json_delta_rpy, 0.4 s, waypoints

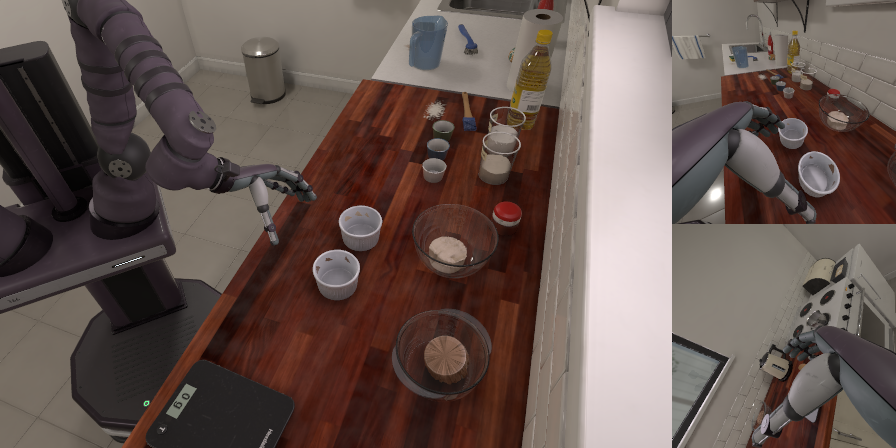R 436 -24 392, 39 92 -5, 90 -40 -18, 114, tips 15 -24 137, 21 109 141, 4 109 141, -13 110 136, -28 111 118. L 431 481 181, 46 37 -81, 62 -78 0, 114, tips 15 25 137, 21 -110 141, 4 -110 140, -13 -110 136, -28 -111 118. Camera 1065 332 837, -64 24 -73, 40 91 -5

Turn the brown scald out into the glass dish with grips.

{"done": true}
